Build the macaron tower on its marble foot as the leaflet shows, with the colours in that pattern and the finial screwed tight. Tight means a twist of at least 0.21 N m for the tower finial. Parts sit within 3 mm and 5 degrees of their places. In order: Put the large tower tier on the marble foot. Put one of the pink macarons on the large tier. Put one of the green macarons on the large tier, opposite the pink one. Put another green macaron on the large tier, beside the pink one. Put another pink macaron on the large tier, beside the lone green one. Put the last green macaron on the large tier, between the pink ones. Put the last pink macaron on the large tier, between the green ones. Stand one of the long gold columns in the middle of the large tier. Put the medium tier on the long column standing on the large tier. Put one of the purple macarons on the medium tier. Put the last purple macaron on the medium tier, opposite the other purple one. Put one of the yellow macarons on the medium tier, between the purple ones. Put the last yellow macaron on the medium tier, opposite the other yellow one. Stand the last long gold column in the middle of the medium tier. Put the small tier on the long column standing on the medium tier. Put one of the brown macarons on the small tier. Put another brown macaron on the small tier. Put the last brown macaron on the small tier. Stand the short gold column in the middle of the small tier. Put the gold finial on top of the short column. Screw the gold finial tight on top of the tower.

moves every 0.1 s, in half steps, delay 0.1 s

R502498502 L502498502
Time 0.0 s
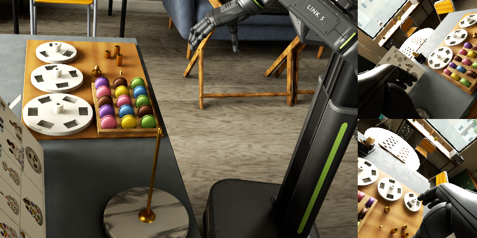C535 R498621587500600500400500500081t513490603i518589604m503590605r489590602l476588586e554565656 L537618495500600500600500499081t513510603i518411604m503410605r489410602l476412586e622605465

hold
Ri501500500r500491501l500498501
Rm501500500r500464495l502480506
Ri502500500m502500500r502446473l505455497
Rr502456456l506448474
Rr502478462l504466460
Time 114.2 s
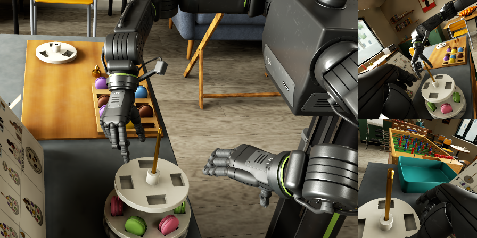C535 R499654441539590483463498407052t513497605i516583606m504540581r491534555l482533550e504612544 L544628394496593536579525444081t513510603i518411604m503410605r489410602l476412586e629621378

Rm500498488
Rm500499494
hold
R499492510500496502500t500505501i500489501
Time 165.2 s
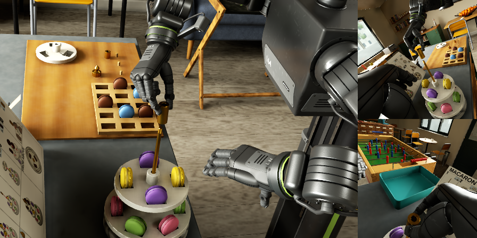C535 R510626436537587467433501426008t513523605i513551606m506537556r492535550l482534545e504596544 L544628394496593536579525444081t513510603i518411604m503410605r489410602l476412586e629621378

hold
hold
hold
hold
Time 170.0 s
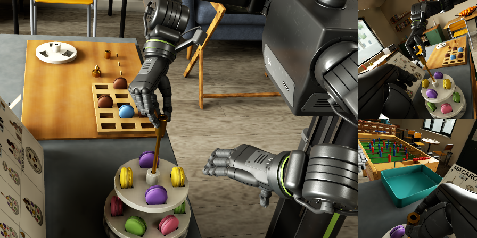C535 R510631435537587468434500425008t513524604i513551606m506537556r492535550l482534545e504599543 L544628394496593536579525444081t513510603i518411604m503410605r489410602l476412586e629621378

R502506502
hold
hold
hold
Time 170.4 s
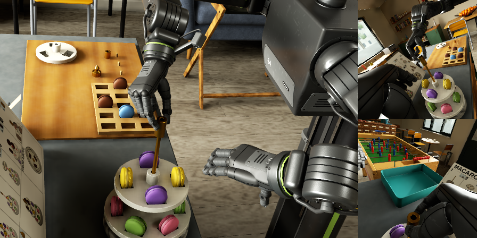C535 R510633435537587468434500425008t513524604i513551606m506537556r492535550l482534545e504600543 L544628394496593536579525444081t513510603i518411604m503410605r489410602l476412586e629621378

hold
R502516502
R502534502
R502562502
R502578502
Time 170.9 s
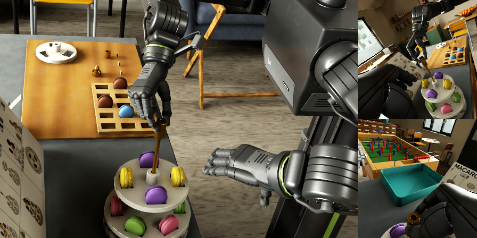C535 R510635435537587468434501425008t513524604i513551606m506537556r492535550l482534545e504601543 L544628394496593536579525444081t513510603i518411604m503410605r489410602l476412586e629621378

R502588502
R502586502e502548498
R504574502e502536498
R504560502
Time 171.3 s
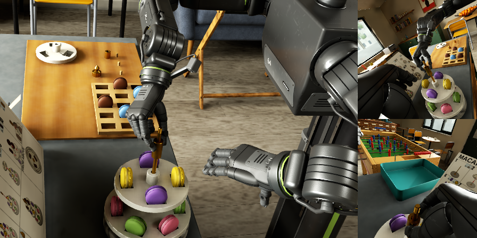C535 R510648435537587468434500425008t513523604i513550606m506537556r492535550l482534545e504609543 L544628394496593536579525444081t513510603i518411604m503410605r489410602l476412586e629621378

R504544502
R502528502
hold
hold
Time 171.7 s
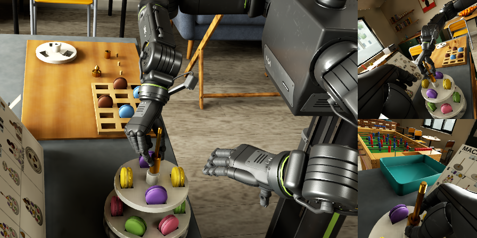C535 R510656435537587467434500425008t513523604i513550606m506537556r492535550l482534545e504613542 L544628394496593536579525444081t513510603i518411604m503410605r489410602l476412586e629621378

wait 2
Rt500504499i500497499
Rt499500500i500499500
R500496504t500499500i500501500
R498492506t500498500i500502500
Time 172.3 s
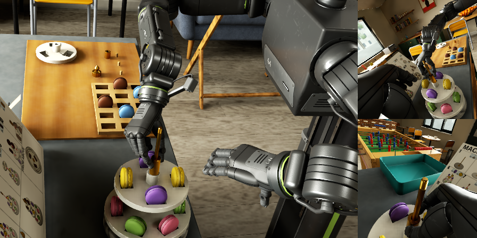C535 R510657435537587467434500425009t513523604i513551606m506537556r492535550l482534545e504613542 L544628394496593536579525444081t513510603i518411604m503410605r489410602l476412586e629621378

R487480515t501498500i500502500
R476464527t500497500i499503500
R464448536t500492500i499510500m500500502r500500502l500500501
R457440542t500490500i500513500
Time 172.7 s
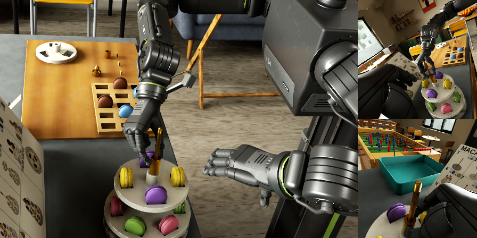C535 R508655436537587467434500425012t513520605i513553606m506537556r492535550l482534545e504612544 L544628394496593536579525444081t513510603i518411604m503410605r489410602l476412586e629621378

R462444538t500494500
R470458530m499500504r500500502l500500501
R483472519m499500504l500500501
Rl500500501
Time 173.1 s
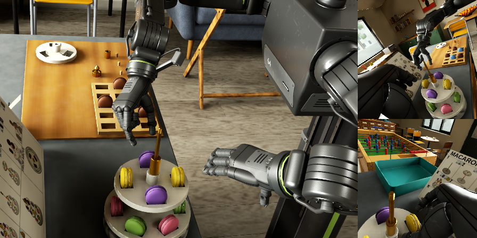C535 R502646442537587467434500425026t513512605i513566606m506537558r492535552l482534547e503608550 L544628394496593536579525444081t513510603i518411604m503410605r489410602l476412586e629621378

Rm500500502r500500502l500500501
Rl500500501
Rl500500501
Rr500499501l501499502
Ri500501500m500500501l500500501
Rt500495501i501507501m500501510l500500501
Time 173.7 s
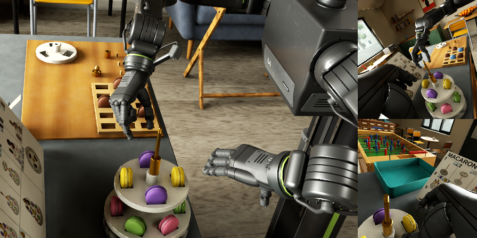C535 R501645443537587468434500425026t513512605i513566606m505537562r492534555l482533549e503607551 L544628394496593536579525444081t513510603i518411604m503410605r489410602l476412586e629621378

Rt500487501i504515501m499512529l500500501
Rt500480499i506519499m499537540l501499501
Rt500482498i505516498m500549532
Ri504509498m501541515
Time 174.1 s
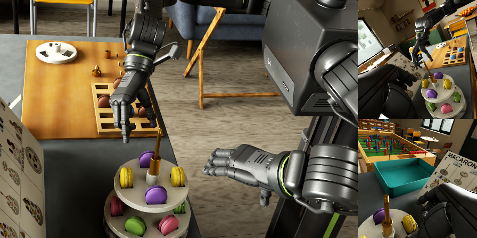C535 R501645443537587468434500425060t512498605i517583606m504556599r492534555l482533550e503607551 L544628394496593536579525444081t513510603i518411604m503410605r489410602l476412586e629621378

Rm501523502
hold
hold
hold
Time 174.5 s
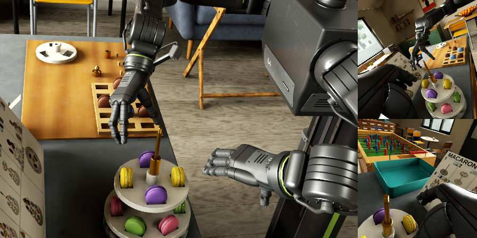C535 R501645443537587468434500425081t512490603i520589604m505589606r492534555l482533550e503607551 L544628394496593536579525444081t513510603i518411604m503410605r489410602l476412586e629621378

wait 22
R495486520498500498500t500506501i500495501m500498499
R484476541496502498500t500512501i500489501m500493499e500486538
R467480578494510496500t500515501i500485501m500488500
R453496613492518494500t500513500i500488500m501487500
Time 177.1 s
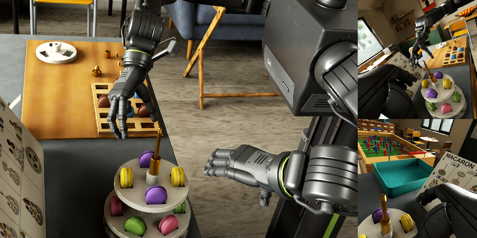C535 R499643446538586466433500425073t513498605i520581605m505585605r492534555l482533550e503606553 L544628394496593536579525444081t513510603i518411604m503410605r489410602l476412586e629621378

R444514641492528492500t500512500i500488500m501487500
R439526653493532490500t500507500i500488500m500488500
R437534659492536492500t500508500i500495500m500489500e548524637
R439538659494536492500i500495500m500495500e557520630
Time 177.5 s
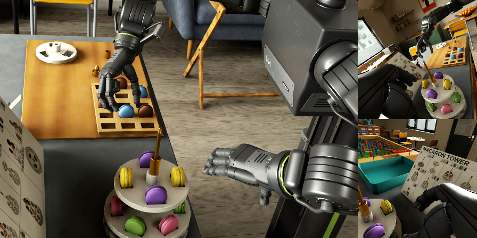C535 R490644467536583457423500436044t513511605i520566605m505569605r492534555l482533550e506608572 L544628394496593536579525444081t513510603i518411604m503410605r489410602l476412586e629621378

R441540659494538494500t500501500i500499500e565512624
R443540659494538496500t500504500i500496500m500499500l500500499
R443540659496540496500t500501500i500499500m500498500l500500499
R443540659496540498500t500504500i500498500
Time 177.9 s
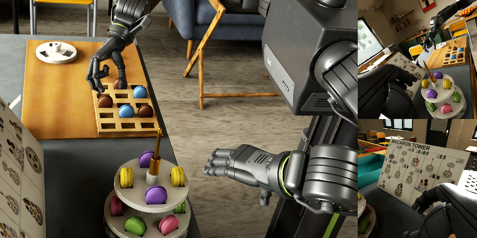C535 R479651492528580447411501454037t513515605i520563605m505565605r492534555l482533550e516611593 L544628394496593536579525444081t513510603i518411604m503410605r489410602l476412586e629621378

R445540659498540498500t500500499i500501500l500500501
R445540659498540500500t500499500l500500501
R447540659498542500500t500499500i500501500
R447538657498542500500e567494554
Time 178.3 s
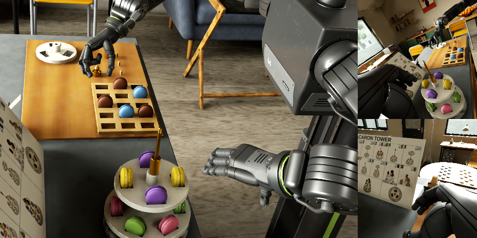C535 R470657516517579441403501474035t513516604i520563605m505563605r492534555l482533550e528613607 L544628394496593536579525444081t513510603i518411604m503410605r489410602l476412586e629621378

R447538657500542500500e558490543
R447538657502542500500
R449538657502544500500
R449538659504544500500
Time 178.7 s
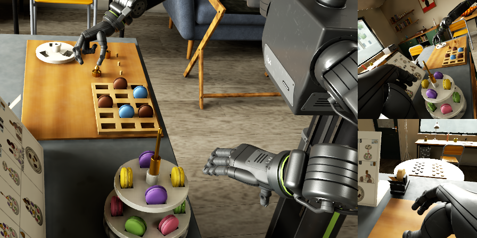C535 R460663541503578438400501497035t513516604i520563605m505563605r492534555l482533550e538612615 L544628394496593536579525444081t513510603i518411604m503410605r489410602l476412586e629621378

R449536657504544500500
R449536657506544500500
R449536657506546500500
R447536657508546498500
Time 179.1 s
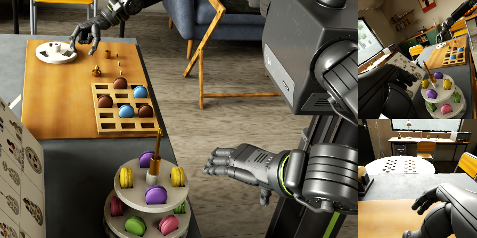C535 R451670566488579441402501521035t513516604i520563605m505563605r492534555l482533550e544612618 L544628394496593536579525444081t513510603i518411604m503410605r489410602l476412586e629621378

R447536655508548498500
R445536655510550499500
R443538651510550497500e469514480
R441540645512550497500e456518471
